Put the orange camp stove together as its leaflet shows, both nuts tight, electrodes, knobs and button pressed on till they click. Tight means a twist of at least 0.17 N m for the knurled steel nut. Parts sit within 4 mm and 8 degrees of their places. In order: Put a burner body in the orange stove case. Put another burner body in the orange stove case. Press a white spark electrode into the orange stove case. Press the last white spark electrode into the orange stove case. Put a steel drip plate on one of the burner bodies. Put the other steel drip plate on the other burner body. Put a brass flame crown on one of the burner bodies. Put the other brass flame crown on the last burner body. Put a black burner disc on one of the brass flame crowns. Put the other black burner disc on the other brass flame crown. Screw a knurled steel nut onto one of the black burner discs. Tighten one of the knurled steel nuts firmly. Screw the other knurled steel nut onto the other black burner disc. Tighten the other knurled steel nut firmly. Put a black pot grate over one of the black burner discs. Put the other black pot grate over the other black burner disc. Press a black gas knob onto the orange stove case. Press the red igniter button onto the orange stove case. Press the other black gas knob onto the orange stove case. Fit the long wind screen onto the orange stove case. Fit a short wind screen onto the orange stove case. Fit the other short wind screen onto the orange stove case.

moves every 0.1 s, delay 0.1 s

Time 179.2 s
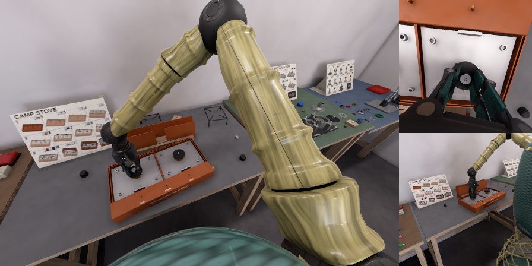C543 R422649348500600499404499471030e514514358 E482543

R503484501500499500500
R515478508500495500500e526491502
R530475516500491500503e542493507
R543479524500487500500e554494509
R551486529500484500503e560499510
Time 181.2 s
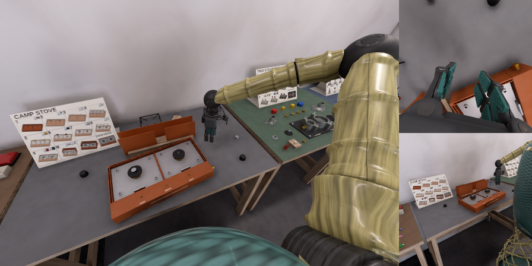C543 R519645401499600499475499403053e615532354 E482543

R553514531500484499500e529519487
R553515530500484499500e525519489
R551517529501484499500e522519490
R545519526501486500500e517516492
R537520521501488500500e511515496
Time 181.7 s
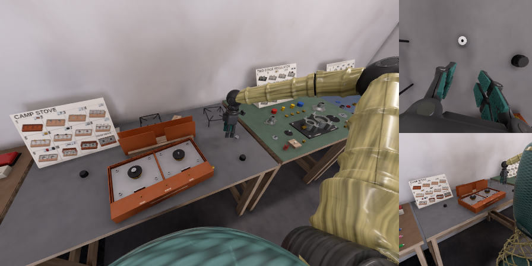C543 R548654418499600499506499400050e630543347 E482543

R524516514501492499500e506512499
R513513507501496499500
R505507503
R501503501
hold
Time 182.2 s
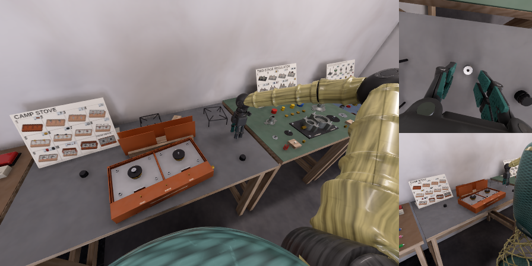C543 R561662424499600500519500402050e634549346 E482543

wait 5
R499499499
hold
hold
R499500500
R500501500500500500503
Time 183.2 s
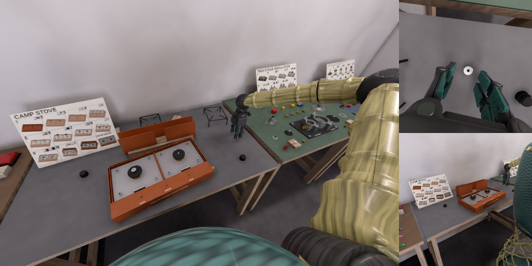C543 R561662424500600500519500402050e634549346 E482543

R503505499
R507509498499499500487
R506513498
R503514499
R500508500
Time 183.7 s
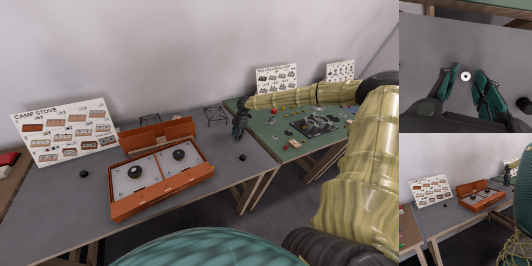C543 R563667424499600499520499402040e634550346 E482543

hold
R499499499
R500499499501500500469
hold
hold
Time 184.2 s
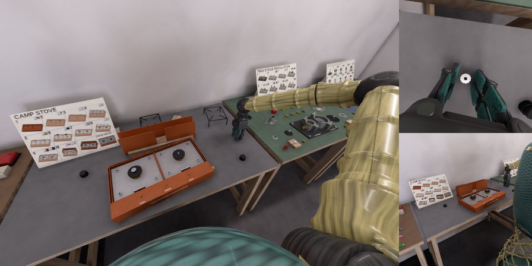C543 R563668424500600500520500402026e634551347 E482543

hold
R499500500
hold
hold
R496494498500498500500
R491487495500494500500
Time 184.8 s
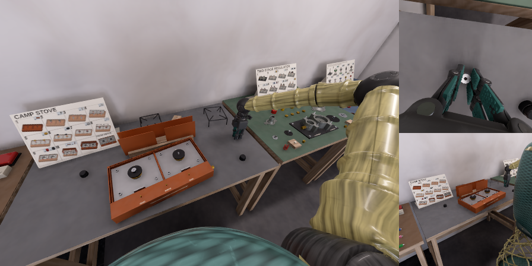C543 R563668424500600500520500402018e634551347 E482543

R480479488500486499500e499493499
R468475482500477499500e495490501
R459475477499470500500e491489504
R453476474499465500500e486487507
R452479473499464500500e483487509
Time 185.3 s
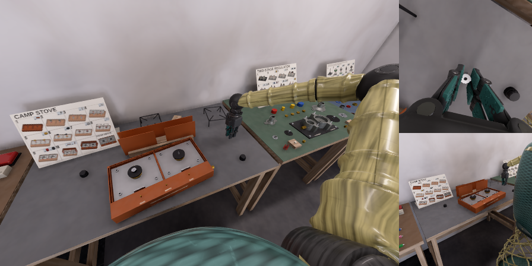C543 R548657415500600500557500418018e632546347 E482543

R452482473499464500500e482488510
R452483473500464501500e480489511
R452485473500465501500e477489512
R452487473499465500500e474491514
R452488473499464500500e471492515
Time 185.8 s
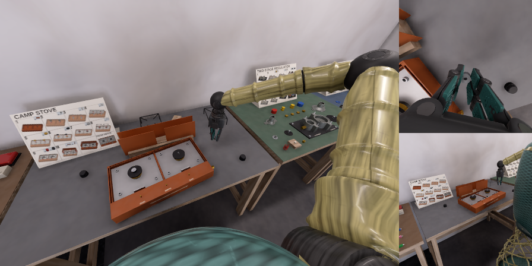C543 R521647401500600500596500473018e621539353 E482543

R452489473499464500500e472491514
R452490473500464501500e469493514
R452491474500465501500e467494514
R452492473499465501500e465494514
R454495474499466500500e465496514
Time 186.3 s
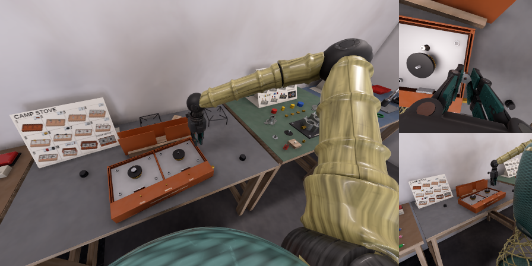C543 R495642386500600500591500540018e604534361 E482543

R457497476500468500500e466499513
R463500480500472501500e469502511
R471503484500478501500e475503509
R480505489500485501500
R488506493500491501500
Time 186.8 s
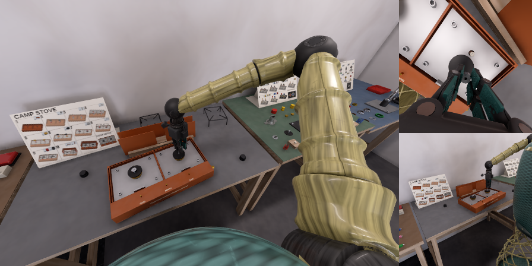C543 R474642375500600500557500582018e584534369 E482543

R494505496499495500500
R498503498
R499502500500500500500
hold
hold
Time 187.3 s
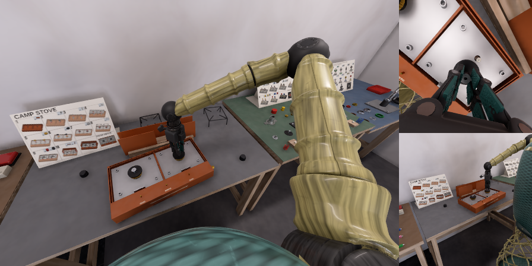C543 R473644374500600499553501584018e581535369 E482543

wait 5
R501500500
R501501501
R500502501501500500500
R499504500
R499505499
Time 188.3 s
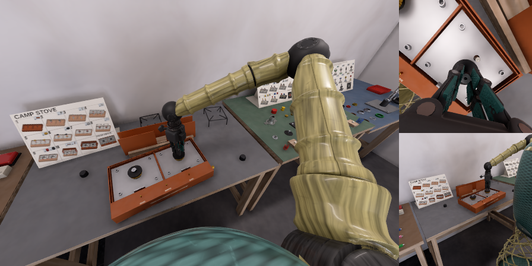C543 R473644374500600500554500584018e581535369 E482543

R500506499
R500506500
R500505500
R501505500
R500500500500500500500
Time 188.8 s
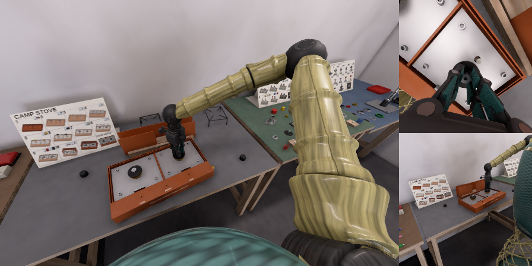C543 R473647374500600500554500584018e581536370 E482543

hold
hold
hold
hold
hold
R501500500500521500508
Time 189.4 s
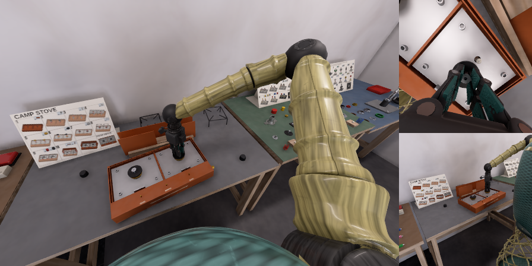C543 R473647374500600500554500584018e581536370 E482543

R501500500500543500500e497493498
R500500500500550500500
R500500500500550500500e495491498
R500500500500550500500
R500500500500551500500e495489497
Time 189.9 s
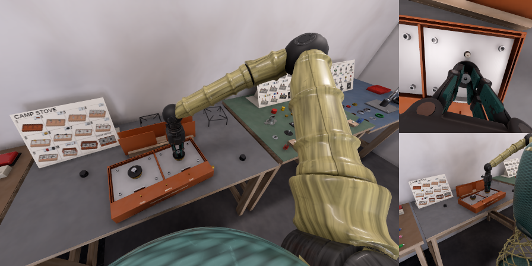C543 R473647374500600500598500521018e579532369 E482543

R500500500500551500500
R500500500500551500500e493489497
R500500500500551500500
R500500500500552500500e492487496
R500500500500553500500
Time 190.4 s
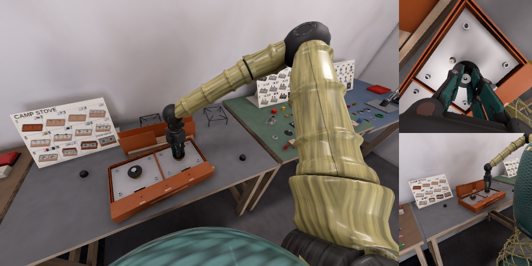C543 R473647374499600500573500431018e575526367 E482543

R500500500500553500500e490485495
R500500500500552500500
R500500500500552500500e488485494
R500500500500552500500
R500500500500552500500e486483493
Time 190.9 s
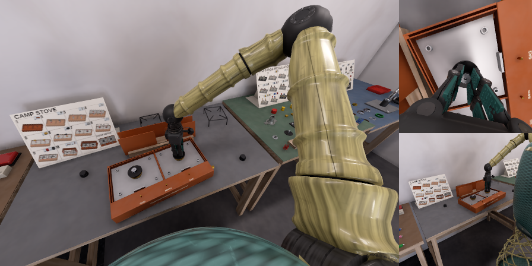C543 R473647374499600500481500402018e569518365 E482543

R500500500500552500500
R500500500499553500500e482481491
R500500500499554500500e480481490
R500499500500554499500e478479488
R500499500500555499500
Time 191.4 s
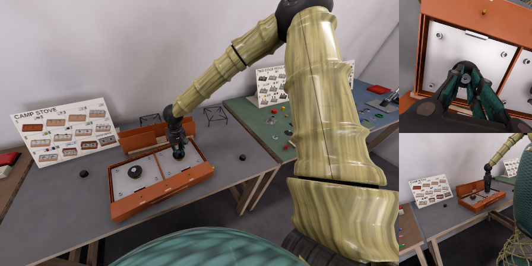C543 R473647374499600500403499474018e558505359 E482543

R500499500500557500500e471476484
R500499500500557500500
R500499500500557500500e465477480
R500499500500558499500e464478479
R500499500500558499500
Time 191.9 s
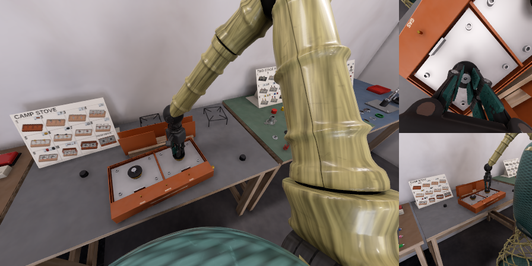C543 R473648374499600499425500566018e544495351 E482543

R500499500500557499500e460481477
R500499500500555499500
R500499499500545499500e458486474
R500499500501532499500e458488473
R500499500501517499500
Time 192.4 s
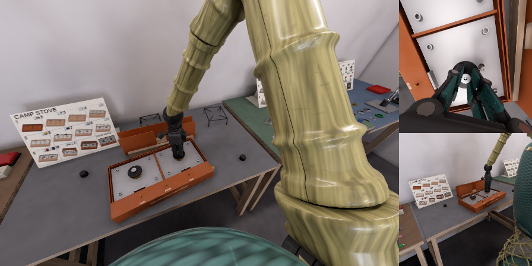C543 R473648374499600499512501599018e524486339 E482543

hold
R500499500500501500500
hold
hold
hold
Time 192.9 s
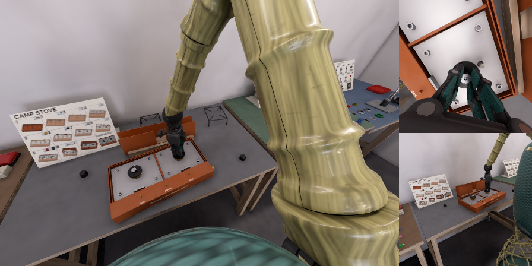C543 R473648374500600500522500597018e517485335 E482543

hold
hold
hold
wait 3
R500500500500496500514
R500500500500476500509
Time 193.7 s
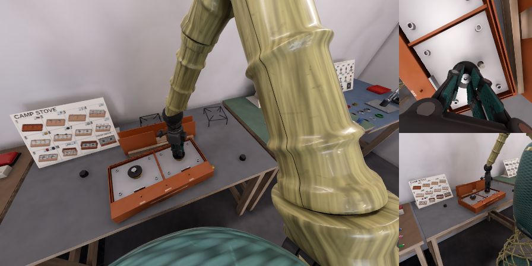C543 R473648374500600500521500598019e517485335 E482543

R500499499500456500500e527506516
R501500500500447500500
R501500500500444500500e537513522
R500500500500444500500e539516523
R500500500500445500505e537518522
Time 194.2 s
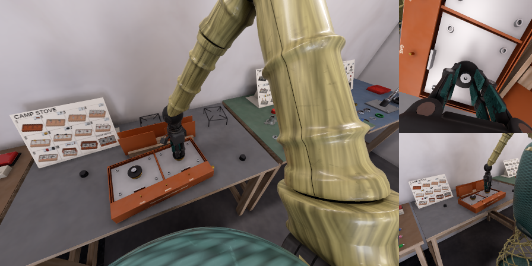C543 R473647374500600500438500579031e531489343 E482543

R500500500500446500500e536520521
R500500500500445500500e535522520
R500500500500445500500e533523519
R500500499500446500500e530523518
R499500499500445500500
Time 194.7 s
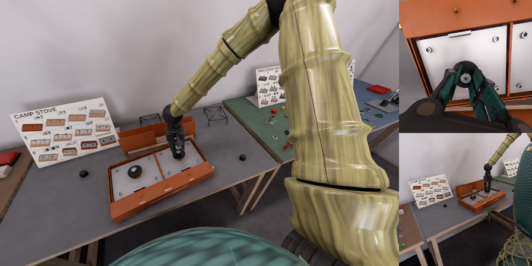C543 R473647374500600500401500486027e551500355 E482543

R499500500500445500500e525523514
R500501500500446500500
R501501500500447500500e521521511
R500500499500448500500
R499500499500448500500e516519508
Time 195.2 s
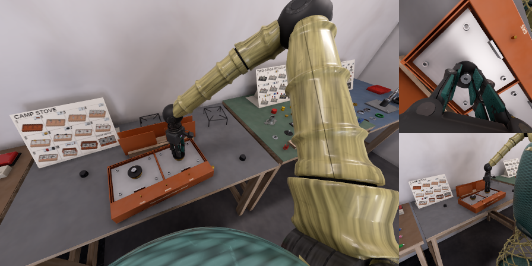C543 R473648374500600499462499407027e564512362 E482543

R499500500501447500500
R500500500500447500500e514518507
R500499500500448500500
R500501500500448500500e512516506
R499500499500448500500
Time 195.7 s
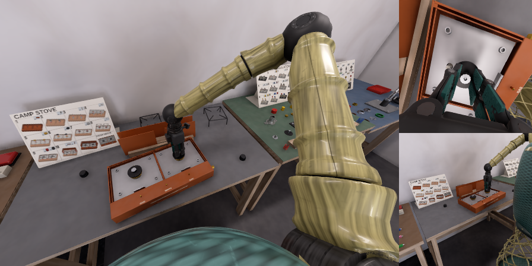C543 R473647374500600500558500418027e571521366 E482543

R500500499500449500500e510515505
R500500500500450500500
R500501500500450500500e508513504
R499500500500450500500
R500500499500450500500e507511503
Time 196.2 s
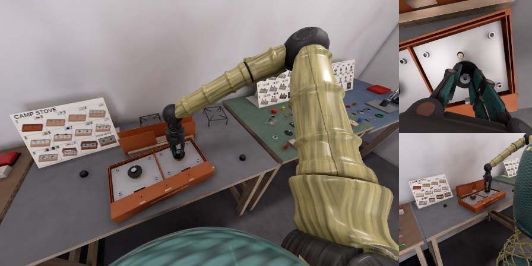C543 R473647374500600500600500502027e577529368 E482543

R500499499500450500500e508512503
R500500500500450500500
R500500500500450500500e505509502
R499500500500458500500
R500500500500468500500e504507502
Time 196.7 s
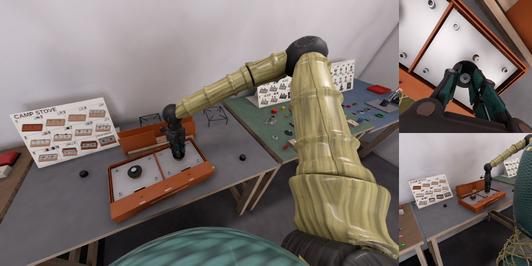C543 R473647374500600500557500582027e580534370 E482543

R500500500500481500500
R500500499500493500500
hold
hold
R499500500500522500489e498497499
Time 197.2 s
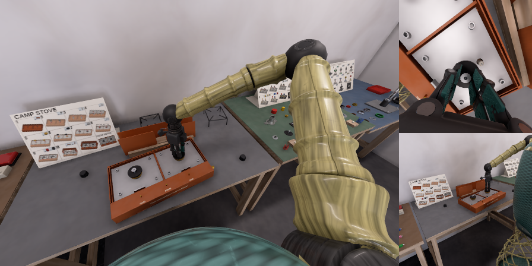C543 R473648374500600500536500593027e581536370 E482543

R500500500500544500500
R500500500500552500500e496491498
R500499500500552500500
R500499500500552500500e494489497
R500499500500552500500e494490497
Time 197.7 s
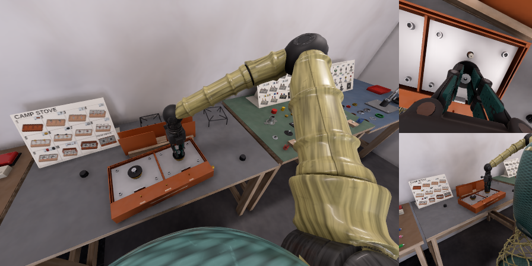C543 R473648374499600499593501537019e578532369 E482543

R500499500500552500500e494489497
R500499500500552500500e492487496
R500499500500552500500e492487496
R500499500500552499500
R500499500500552499500e490487496
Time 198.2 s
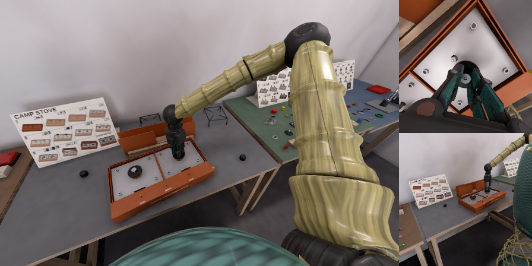C543 R473648374499600500582500443019e575526367 E482543

R501499500500552500500
R501499500500552500500e489484494
R501499500500552499500e487483494
R501499500500552499500
R501499500500552500500e485482492
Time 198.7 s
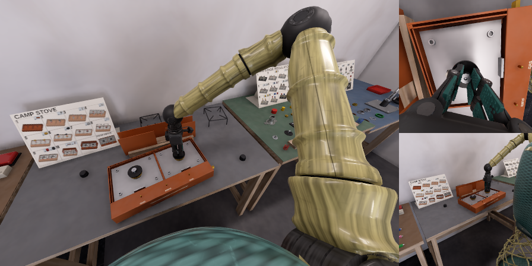C543 R473648374499600500497500400019e569518365 E482543

R501499500500552500500e485482491
R501499500500552499500e482481490
R501499500500553499500
R501499500500555500500e478478488
R500499500500556500500
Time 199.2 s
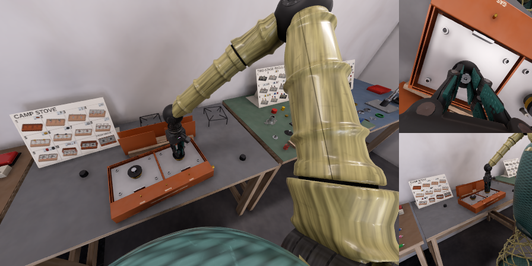C543 R473648374499600500414499449019e560507360 E482543

R500499499499557499500e470476484
R500499499499557499500e469477482
R500499499500557500500e466476480
R500499499501557500500e463477479
R500499499500557499500
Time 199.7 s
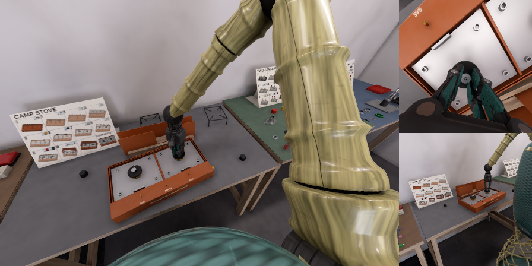C543 R473648374499600500415499553019e544496351 E482543

R500499499499557499500
R500499499500557499500e462485477
R499499499500557499500
R499499499500552500500
R499499499500541500500e460490475
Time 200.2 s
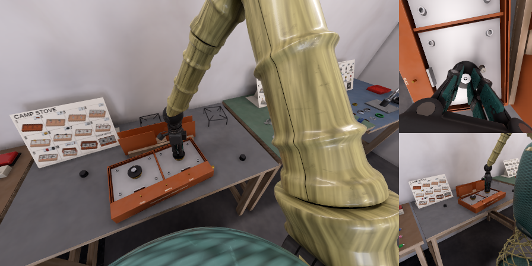C543 R473648374499600499507501600019e524487340 E482543

R499499500500527499500e463493477
R499498500501513499500
hold
hold
R499499500500475500509
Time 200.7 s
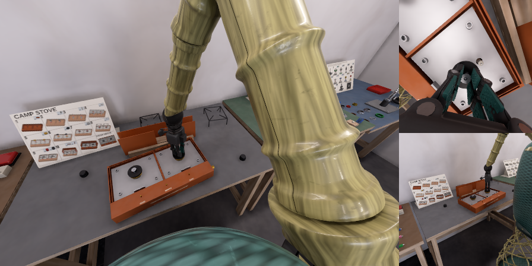C543 R473648374500600500541500591019e511484331 E482543

R499499500500451500500
R500499500500443500500e536506521
R501500500500442500500
R500500500500442500500e538511523
R500500500500443500500
